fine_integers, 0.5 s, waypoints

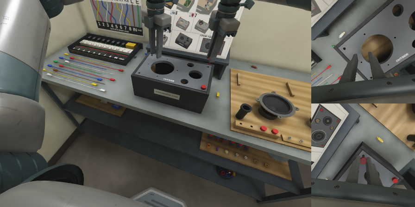R 735 -15 980, 0 0 -100, -87 -49 0, 18. L 685 230 979, 0 0 -100, -51 -86 0, 32. Base. Camera 129 28 1322, 60 22 -77, 34 -94 0
73489,-1462,97956,-27106,15863,4,1783,68478,22963,97928,30237,-8374,-11,3204,0,0,0

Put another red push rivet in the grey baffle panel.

73496,-1657,96395,-27095,15863,-1,0,68487,22956,97926,30239,-8375,-11,3204,3,6,4
